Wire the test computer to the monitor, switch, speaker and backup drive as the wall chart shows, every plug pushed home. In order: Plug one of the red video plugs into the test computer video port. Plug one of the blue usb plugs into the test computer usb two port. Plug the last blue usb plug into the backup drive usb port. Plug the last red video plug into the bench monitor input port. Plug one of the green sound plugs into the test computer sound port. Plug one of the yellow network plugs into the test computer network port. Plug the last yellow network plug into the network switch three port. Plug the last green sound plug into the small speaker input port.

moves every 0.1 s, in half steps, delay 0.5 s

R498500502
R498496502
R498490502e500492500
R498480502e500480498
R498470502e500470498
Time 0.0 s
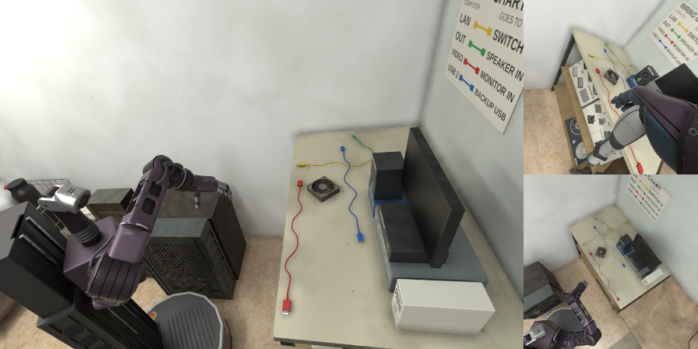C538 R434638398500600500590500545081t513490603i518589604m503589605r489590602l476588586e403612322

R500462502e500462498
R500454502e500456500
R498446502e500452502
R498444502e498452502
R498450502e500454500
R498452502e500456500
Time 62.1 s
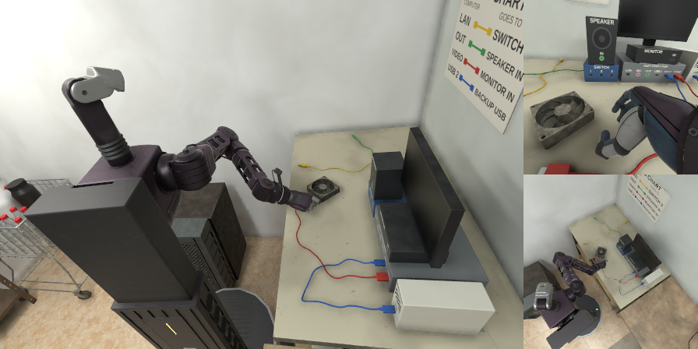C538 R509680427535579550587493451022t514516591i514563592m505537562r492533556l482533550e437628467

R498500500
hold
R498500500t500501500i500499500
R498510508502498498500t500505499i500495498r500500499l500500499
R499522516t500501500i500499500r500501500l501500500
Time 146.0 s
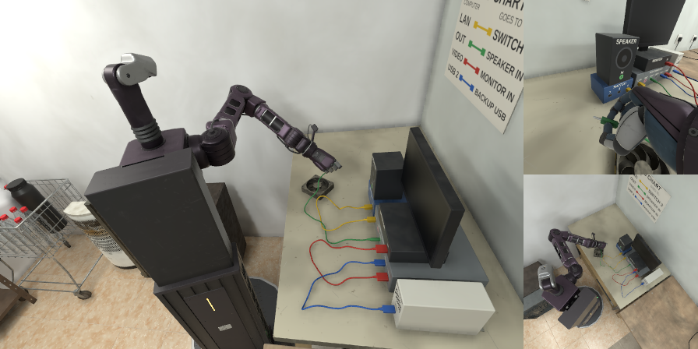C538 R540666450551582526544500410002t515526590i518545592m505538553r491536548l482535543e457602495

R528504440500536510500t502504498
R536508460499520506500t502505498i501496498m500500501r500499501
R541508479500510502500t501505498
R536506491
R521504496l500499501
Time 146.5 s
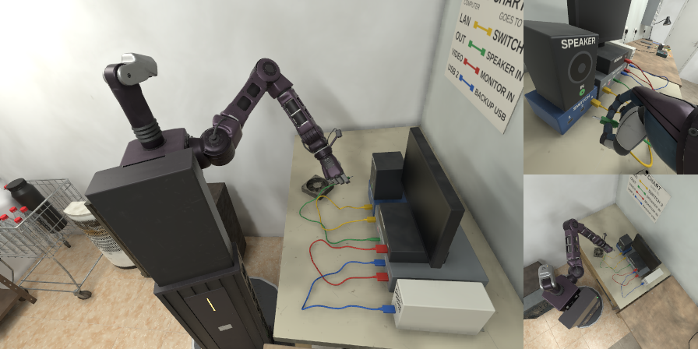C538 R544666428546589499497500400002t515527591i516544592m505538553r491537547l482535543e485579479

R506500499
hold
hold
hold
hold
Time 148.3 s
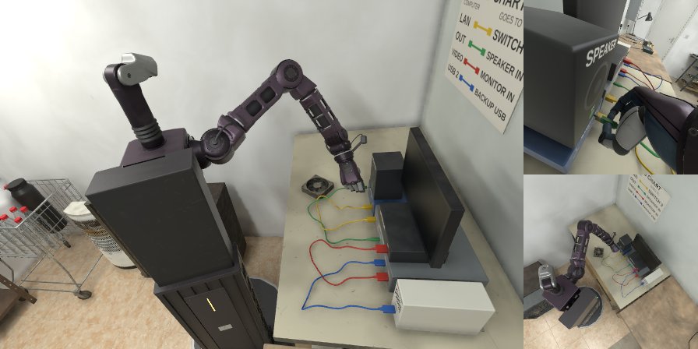C538 R555669420540591492483499401003t516526590i516545592m505538554r492535548l481534544e502577463

Rt501508497m500500499
Rt502509496i502492495
R496500499i502491495
R485500501t502509496
R483500503
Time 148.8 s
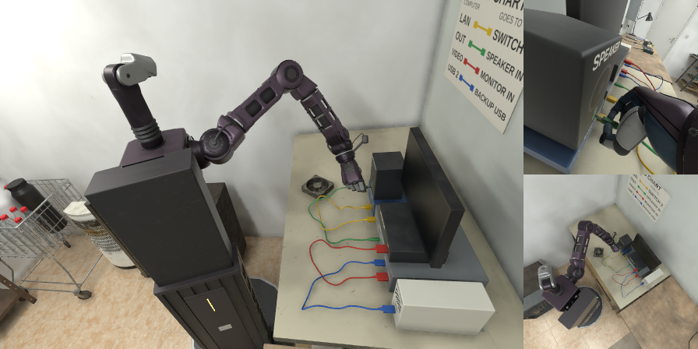C538 R556669420540591492483499401002t515527590i516545592m505538554r492535548l481534544e503577462

R485498501t500506497i501494496
Rt501504499i501496498
Rm500500501
hold
R500498500t500505498r500499501l500499501
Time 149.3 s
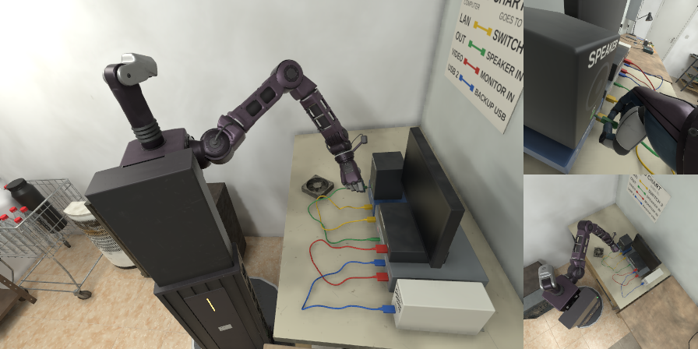C538 R555669420540591492483499401002t515527590i516545592m505538553r492536547l482535543e503577462

R504496503500504502500
R506494503499506504500
R508496502
R509498498500502502500
R509498498
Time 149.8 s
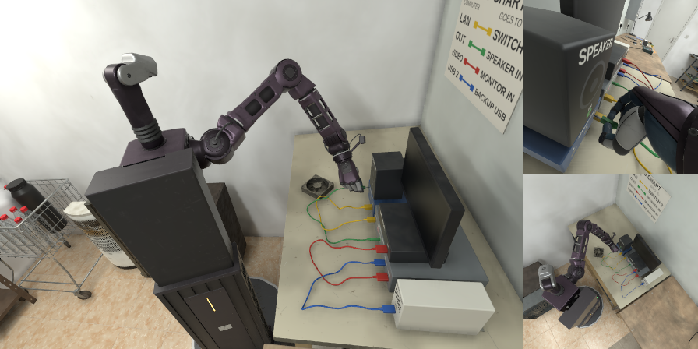C538 R554669420540591492483499401003t516526591i516545592m505538553r492536547l482535543e502577463

R506498499
hold
hold
hold
R498500500500502490500t501507497i501493496m500499501
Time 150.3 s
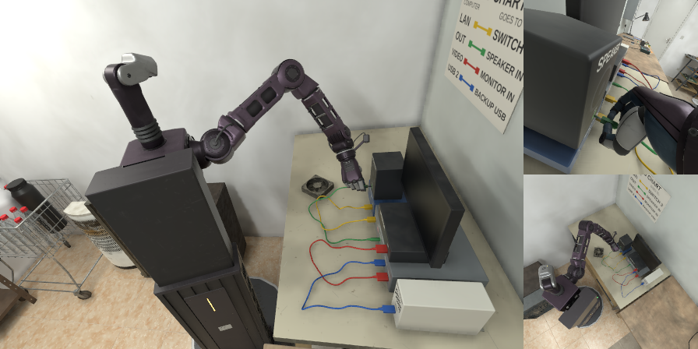C538 R556668420538592491480499402003t515526590i516545592m505538554r492535548l482534544e503576461

R498500500498506479500t502512494i502489493
R498500500497508473500t502513494i502488492m500500499
R498500500497508473500t502512494i502490493r500501499l500501499
R502498500497506483500t502513494i502489492
R506498499t503515492i503486490
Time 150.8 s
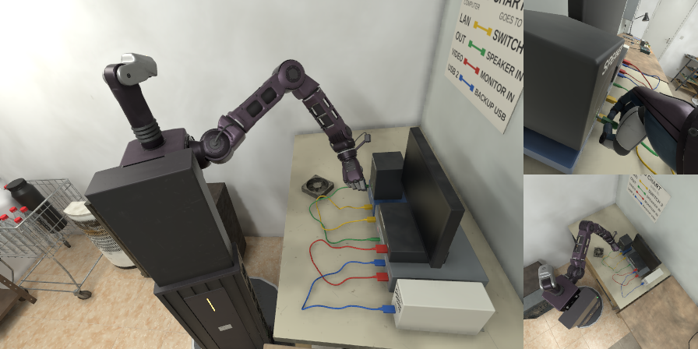C538 R557668420538592491480499402002t515526590i516545592m505538554r492535548l482534544e504576460

R511498498t503517490i503484488
R513498498t504519489i504482486
R513500498t504521487i505481484
R516500499t505523485i506479482
R518500499
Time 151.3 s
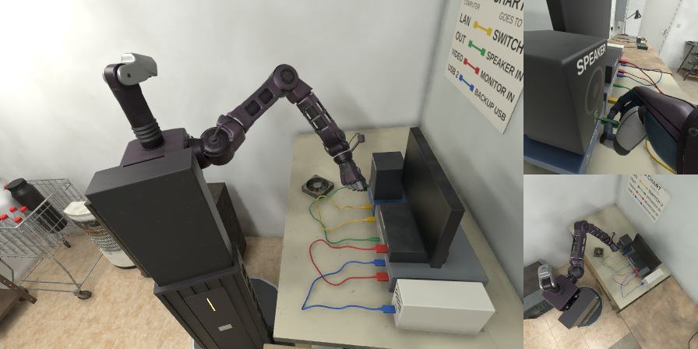C538 R558668420554583486474500403002t514527590i516545592m505538553r492536547l482535543e499582469

R518498499
R516500501i506478481
R512500500
hold
hold
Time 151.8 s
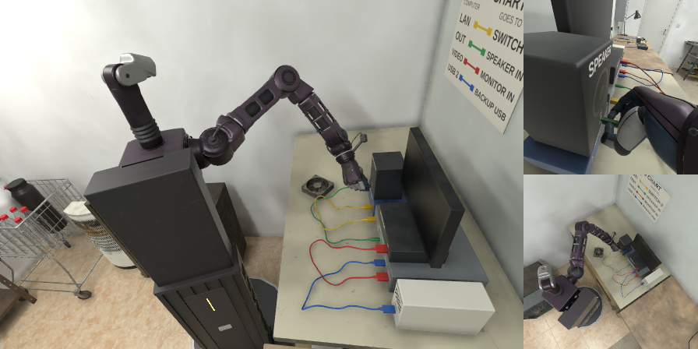C538 R560668420554583486474500403001t513528590i516545592m505538553r492536547l482535543e501583467

R504500501500496500500
R496500501500492500500
R494500501
hold
hold
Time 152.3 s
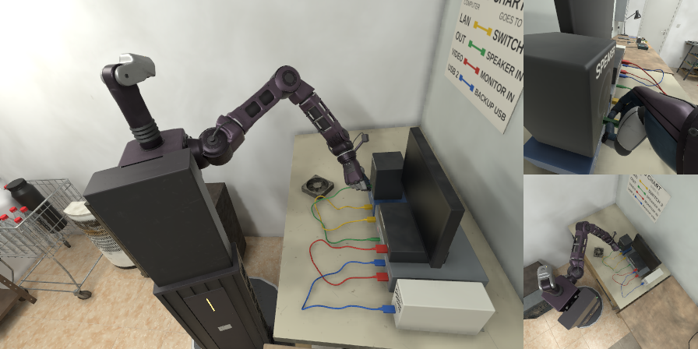C538 R561668420554583486474500404001t512529590i515546592m505538553r492536547l482535543e502583467

R498498502t504517490i504482486
Rt501506497i501493496
Rt500499500i500501500
Rt500497500i500503500
Rt500495500i499505500
Rt499484499i498518498m500499504r500498502l501498502
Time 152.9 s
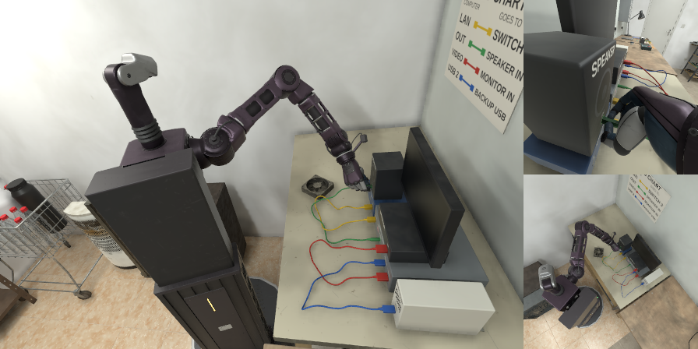C538 R560668420554583487477500403001t514528590i516545592m505538553r492536547l482535543e500583468

Rt499487500i497523497m500500505r500499503l500499502
Rt499491500i498515498m500500505r500498506l500498505
Ri500504500m500500505l500499503
Rt501500500i500498501m500499504r500500503
Rm500499503r500500502l500500501
Rt500501500m500500502r500500502l500500501
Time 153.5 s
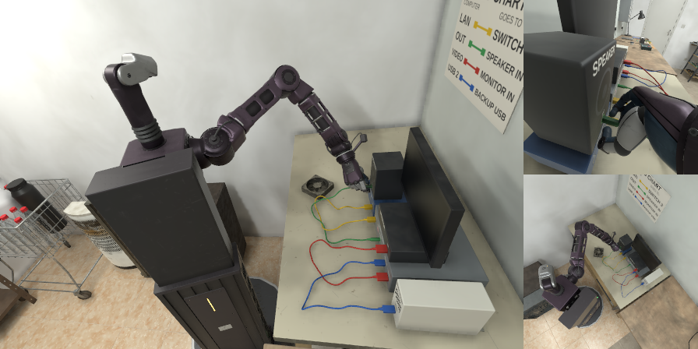C538 R560668420554583488477500403017t513518590i514558592m505537555r492535548l482534544e500583468

Ri500499500l500500501
Rl501500502
R496496499m500500501
R487482502
R479466502502500498500
R473462491506498499500
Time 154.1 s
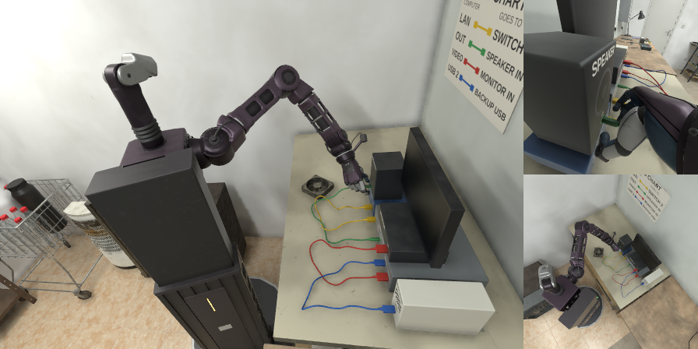C538 R560668420554583487477500403026t514513590i513566591m505536561r492534554l482533548e500583468

R472470474510496502500
R464492452512492502500
R451510438510486500500
R429512437500484498500
R410504448493482497500
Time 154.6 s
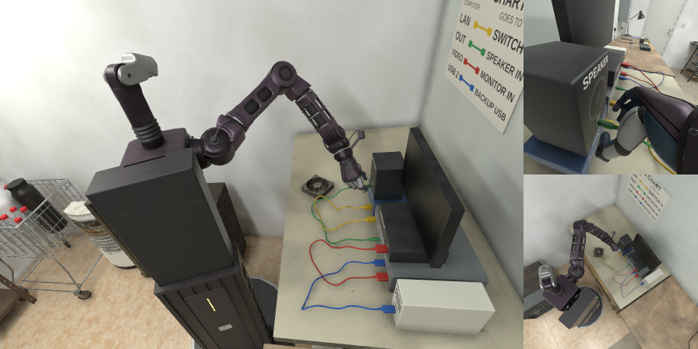C538 R558664420555583489477502403025t513513590i513566591m505537563r492534555l482533550e498580469

R407500455489482494500
R416500459489484494500
R435502465493488497500
R456500475494492497500
R476500487
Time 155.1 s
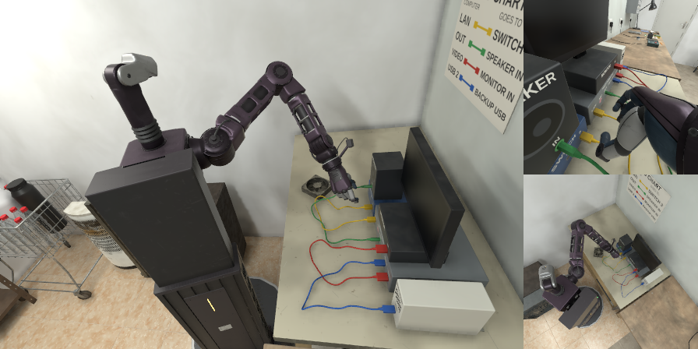C538 R545663408555583499488507401025t513513590i513566591m505537563r492534555l482533550e495581473

R491500496500498500500
hold
hold
R500488512500506500500t500496501i500506502
R499474528500514502500t500490509i499514512
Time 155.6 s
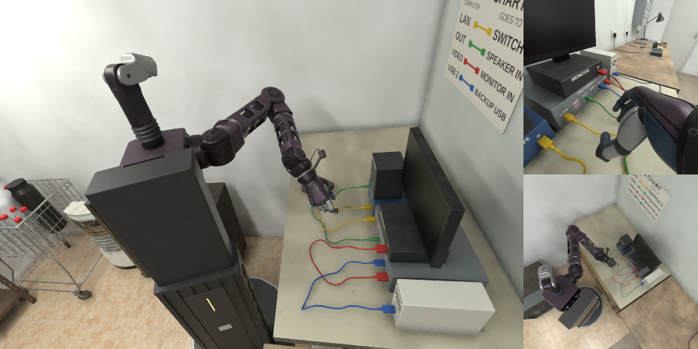C538 R528663400559581499499500400025t513513590i513566591m505537563r492534555l482533550e486605484

R499458547499524504500t500484513i500520513
R502446555499528504500t499480510
R505440558500530502500t502486505i501508501
R504444554502528502500t500493501
R502456543502522502500t500498500
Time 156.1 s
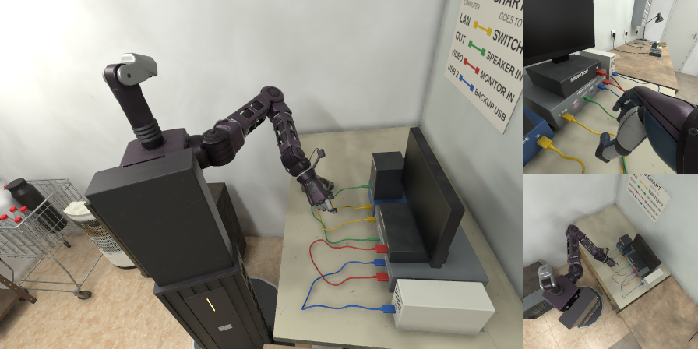C538 R528662401559581498497500400029t513511591i513569593m505537563r492534555l482533550e486604484

R501470529500516500500
R501486516500508500500
hold
hold
hold
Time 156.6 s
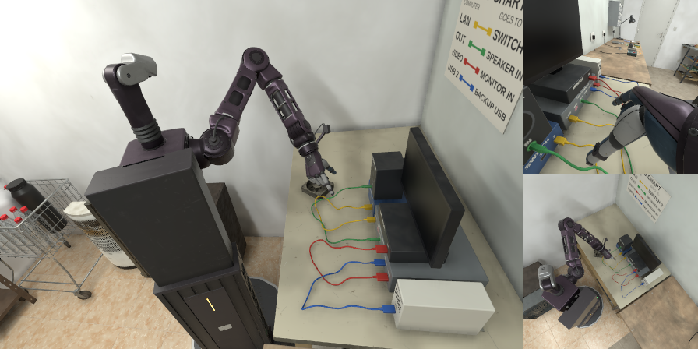C538 R529649414554583485473500404060t514490604i513589604m505537563r492534555l482533550e478568478

hold
hold
hold
hold
hold
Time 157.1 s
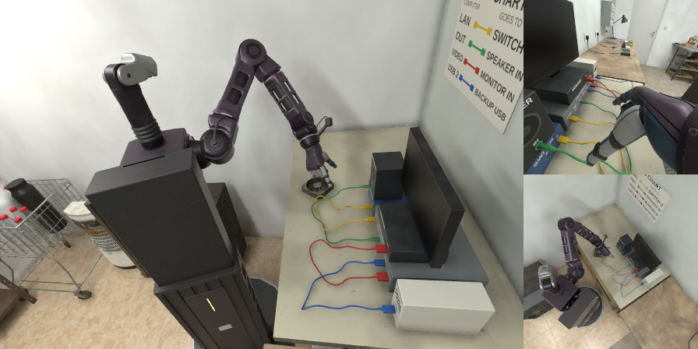C538 R529646417553583483468500405060t513490603i513589604m505537563r492534555l482533550e477561474

hold
hold
hold
hold
hold
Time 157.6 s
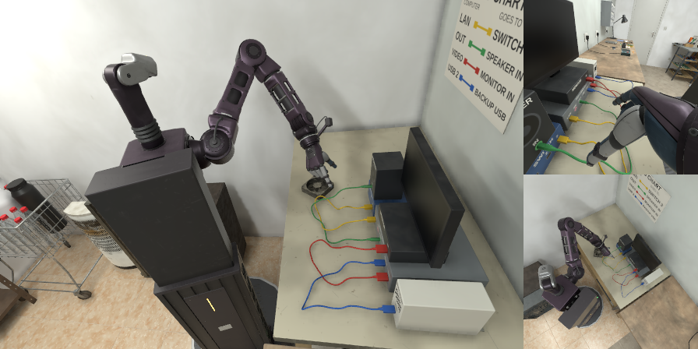C538 R529646417553583483469500405060t513490603i513589604m505537563r492534555l482533550e477561474

done
